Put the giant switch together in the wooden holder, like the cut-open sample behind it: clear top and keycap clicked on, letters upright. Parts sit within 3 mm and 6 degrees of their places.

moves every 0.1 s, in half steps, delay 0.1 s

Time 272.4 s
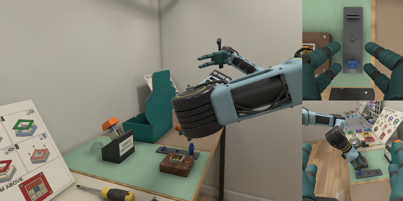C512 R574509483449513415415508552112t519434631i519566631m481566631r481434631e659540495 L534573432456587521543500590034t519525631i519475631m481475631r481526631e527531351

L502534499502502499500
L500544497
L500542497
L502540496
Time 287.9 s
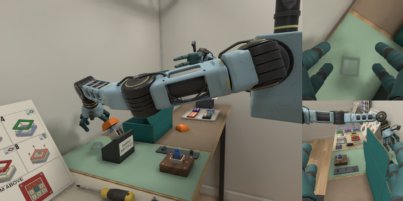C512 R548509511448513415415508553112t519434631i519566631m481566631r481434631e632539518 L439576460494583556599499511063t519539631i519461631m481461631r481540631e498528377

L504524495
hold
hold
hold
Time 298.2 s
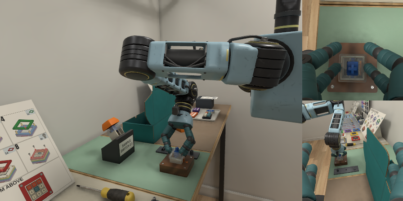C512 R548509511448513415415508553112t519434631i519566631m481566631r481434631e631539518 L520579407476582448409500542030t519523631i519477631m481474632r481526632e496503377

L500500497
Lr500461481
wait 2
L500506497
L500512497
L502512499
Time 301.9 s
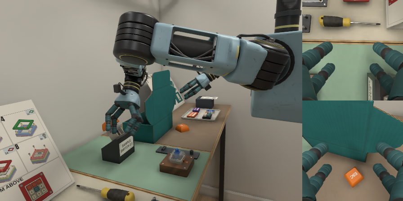C512 R542549502419558513518504598066t519458631i519541631m481541631r481458631e656542513 L473559406477582448409501542056t519536631i519464631m481464631r481536631e496493362

R485570496492568476500 L467508499
R485572496490566475500e388542475
R484574499487566475500e394512490
R487574502485564476500e401490500 L502500499
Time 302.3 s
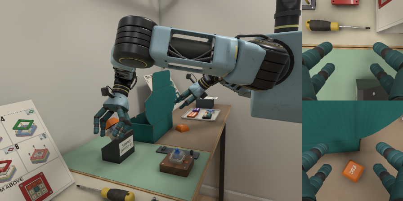C512 R539561501438569538554503584066t519458631i519541631m481541631r481458631e638554509 L465561406476582448409501542057t519536631i519464631m481464631r481536631e496494363

R487570507485564479500e411484500 Le502494506
R490564510485556483500e427482498
R491554509489544488500e447482499
R497540507491528491500e468486501
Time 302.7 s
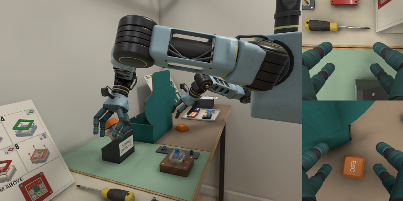C512 R537574503463579549581501559066t519458631i519541631m481541631r481458631e623552508 L465561406476582448409500542057t519536631i519464631m481464631r481536631e496494363

R500524503
hold
hold
hold
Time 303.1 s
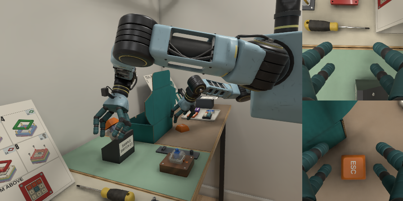C512 R537579504473582550588500548066t519458631i519541631m481541631r481458631e619550508 L465561406476582448409500542057t519536631i519464631m481464631r481536631e496493363

hold
hold
R503498500
L503498500
hold
R503498500
L503498500
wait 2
R503514500e502494506
R503530500e505488511
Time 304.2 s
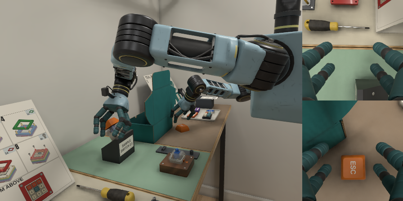C512 R537579504472582550587500548066t519458631i519541631m481541631r481458631e619550508 L465561406476582448409500542057t519536631i519464631m481464631r481536631e496493363

R503540500e505482514
R504540499e502482513
R504538499e501486512
R504534499e500490507
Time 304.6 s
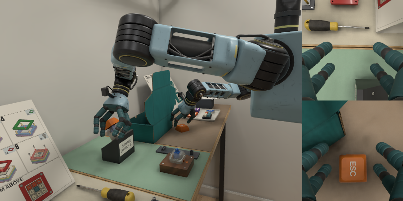C512 R537585504473582550588500548066t519458631i519541631m481541631r481458631e620548510 L465561406476582448409500542057t519536631i519464631m481464631r481536631e496493363

R503524500
hold
hold
hold
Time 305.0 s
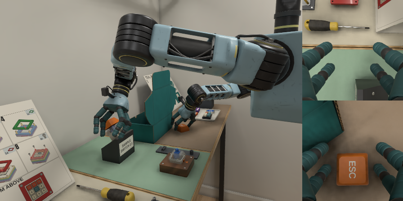C512 R537590504473582550588500548066t519458631i519541631m481541631r481458631e620547511 L465561406476582448409500542057t519536631i519464631m481464631r481536631e496493363

hold
Rt500512500i500489500m500489500r500512500
hold
Rt500512500i500488500m500488500r500512500
Rt500504499i500494499m500494499
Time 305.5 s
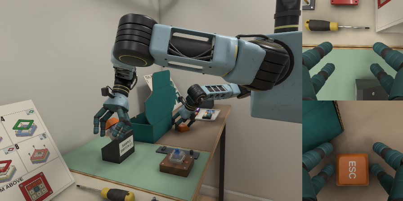C512 R537590504473582550588500548051t519467631i519534632m481534632r481466631e620547511 L465561406476582448409500542057t519536631i519464631m481464631r481536631e496493363

Rt500512497i500481495m500480495r500520496
Rt500521492i500467486m500464486r500536486
Rt500527489i500460479m500454477r500546477
Rt500492503i500511504m500495500r500505500
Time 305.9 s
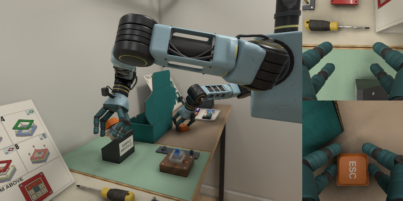C512 R537590504472582550588500548005t519486626i519508624m481530631r481470631e620547511 L465561406476582448409500542057t519536631i519464631m481464631r481536631e496493363

Rm500494500r500505500
Rm500493500r500506500
Rm500491500r500508500
Rm500490499r500510499
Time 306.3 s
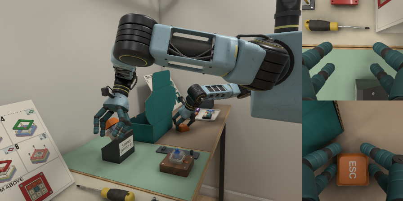C512 R537590504473582550588500548029t519475631i519521630m481532632r481468631e620547511 L465561406476582448409500542057t519536631i519464631m481464631r481536631e496493363

Rm500489499r500511499
Rr500512498
R502496499500498500500m500488498r500513498
R505478494501490502500m500487497r500514498e503480515
R508454487501478502500m500486497r500515498e510462527
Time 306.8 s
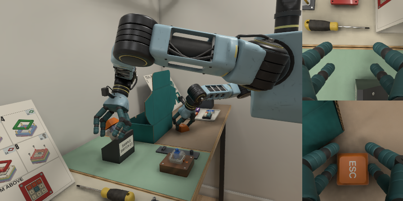C512 R537589504472582550587500550035t519474631i519525631m481531632r481469632e620546512 L465561406476582448409500542057t519536631i519464631m481464631r481536631e496493364

R510428473500462500500m500485497r500516497e519452533
R513414456500446500500m500484497e525452531
R509408437500436500500m500483496r500517496
R503412419500432500500m500482496r500518496
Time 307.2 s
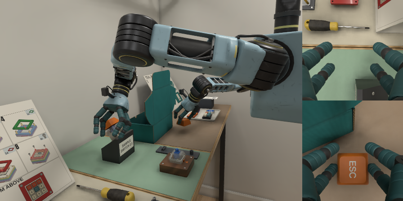C512 R538578499461582542574500568035t519474631i519525631m481531632r481469632e623540516 L465561406476582448409500542057t519536631i519464631m481464631r481536631e496493363

R495422405500430500500m500481495r500519495
R488434395500430500500r500520495
R483446389499428498500m500480494r500521494
R482456382499428498500m500479494
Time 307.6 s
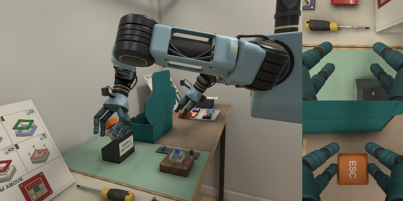C512 R537565483448582524542500591035t519474631i519525631m481531632r481469632e623534518 L465561406476582448409500542057t519536631i519464631m481464631r481536631e496493364

R479464379500428500500m500478494r500522494
R477472376498428501500m500477493r500523493
R474480376498428501500
R474486376497428500500m500476493r500524493
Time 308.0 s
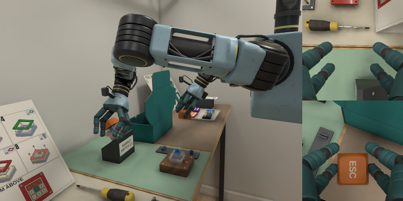C512 R533560462443582502502499600035t519474631i519525631m481531632r481470632e615533517 L465561406476582448409500542057t519536631i519464631m481464631r481536631e496493364

R472492377498428501500m500475492r500525492
R471498375498428501500m500474492
R471504375498428501500r500526491
R471508378498430501500m500473491r500527491
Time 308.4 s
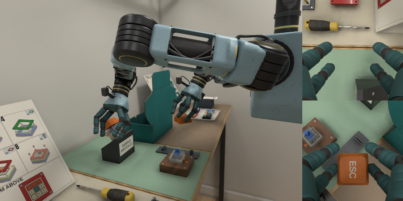C512 R528559441447582479462500592035t519474631i519525631m481530632r481470632e604532512 L465561406476582448409500542057t519536631i519464631m481464631r481536631e496493364

R472514380498430501500m500472491
R472520380498430501500m500471491r500528491
R472528387498430501500m500471490r500529490
R475538397498434501500m500470490
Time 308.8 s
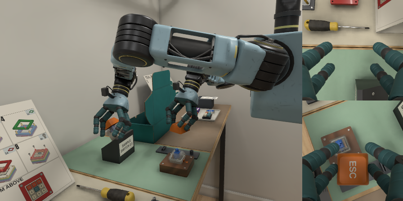C512 R523562421461583460428500570035t519474631i519525631m481530632r481470632e592532503 L465561406476582448409500542057t519536631i519464631m481464631r481536631e496493363

R482544424498446501500m500469489r500530489
R491544450498462501500r500531489
R497532475498478501500m500468489
Rm500467488r500532488
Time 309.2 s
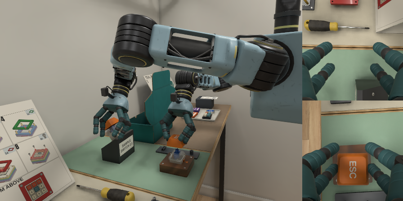C512 R520569408474582450411500546035t519474631i519525631m481530632r481470632e585534493 L465561406476582448409500542057t519536631i519464631m481464631r481536631e496493364

R503504498498496501500
Rm500466487r500533487
Rm500465487r500534487
Rm500465486
R503504498m500464486r500535486
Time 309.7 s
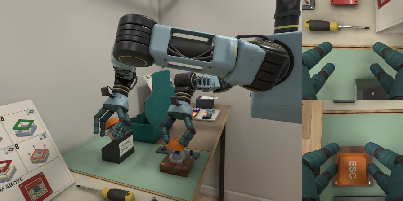C512 R520570408475582448410500543035t519474631i519525631m481530632r481470632e585535492 L465561406476582448409500542057t519536631i519464631m481464631r481536631e496493364

R502512496m500463485
R502520496r500536485
R503522498m500462485
R504524499m500461484r500537485
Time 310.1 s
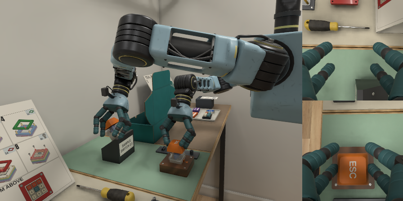C512 R520573407475582448410500543035t519474631i519525631m481530632r481470631e585536492 L465561406476582448409500542057t519536631i519464631m481464631r481536631e496493364

R503522500r500537484
R503522500m500460483r500538484
R503520500
R503520500m500459483r500539484
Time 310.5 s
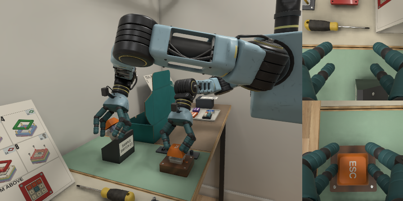C512 R520576407475582448410500543035t519474631i519525631m481530632r481470632e585537491 L465561406476582448409500542057t519536631i519464631m481464631r481536631e496493364

R503522500m500459482r500539483
R503526500r500540483
R503530500m500458482
R503532500
